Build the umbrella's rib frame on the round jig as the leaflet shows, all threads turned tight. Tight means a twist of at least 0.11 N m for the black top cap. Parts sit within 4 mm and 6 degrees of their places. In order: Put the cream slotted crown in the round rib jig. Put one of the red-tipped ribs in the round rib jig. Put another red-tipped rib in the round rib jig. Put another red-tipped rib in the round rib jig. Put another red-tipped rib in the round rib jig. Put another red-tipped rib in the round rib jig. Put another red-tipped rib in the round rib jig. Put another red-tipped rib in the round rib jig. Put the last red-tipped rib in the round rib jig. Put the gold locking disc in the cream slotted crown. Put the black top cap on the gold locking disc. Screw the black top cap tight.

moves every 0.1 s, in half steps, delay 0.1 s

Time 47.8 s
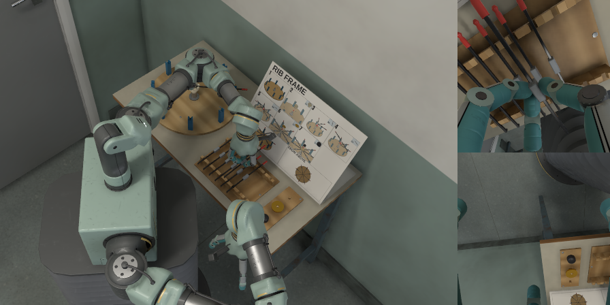C556 R523841396500600500492500600142t500418647i571541647m429541647e536799329 L526872501500600500567500426006t500514646i507494644m493494644e482817559

L434468641
L438474644
L444478646
L449482650
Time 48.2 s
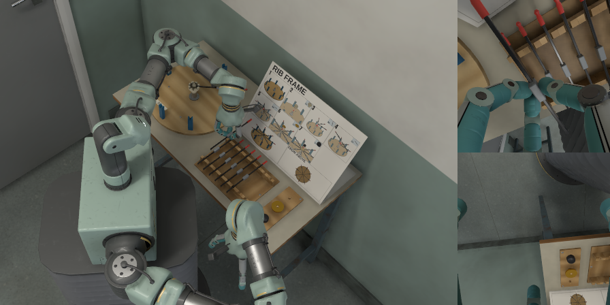C556 R523841396500600500492500600142t500418647i571541647m429541647e536799329 L516867526500600499567500426006t500514646i507494644m493494644e455809567

L453486651
L458490654
L462494654
L468496655
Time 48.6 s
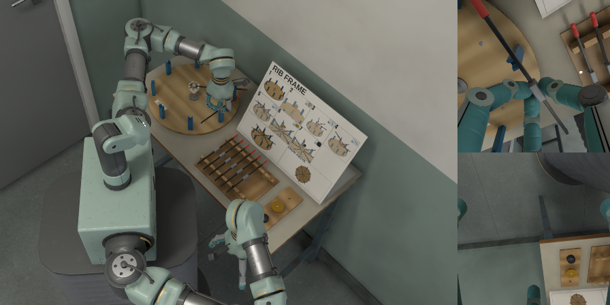C556 R523841396500600500492500600142t500418647i571541647m429541647e536799329 L508866552500600499567500426006t500514646i507494644m493494644e438803568

L472500654
L479506652502500499500
L485512648
L490516628
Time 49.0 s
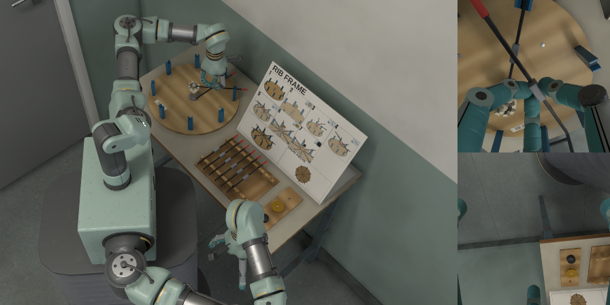C556 R523841396500600500492500600142t500418647i571541647m429541647e536799329 L504866578500600499567499426006t500514646i507494644m493494644e434801567

L494520607
L500522573
L501520546
L500514521
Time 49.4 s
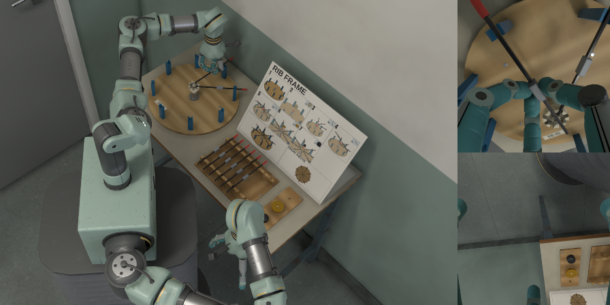C556 R523841396500600500492500600142t500418647i571541647m429541647e536799329 L503870596500600499567500426006t500514646i507494644m493494644e439804568

hold
hold
hold
hold
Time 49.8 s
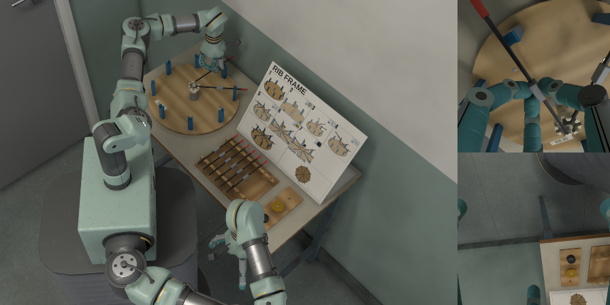C556 R523841396500600500492500600142t500418647i571541647m429541647e536799329 L503872598500600500567500426006t500514646i507494644m493494644e440804568

hold
hold
L499494496
hold
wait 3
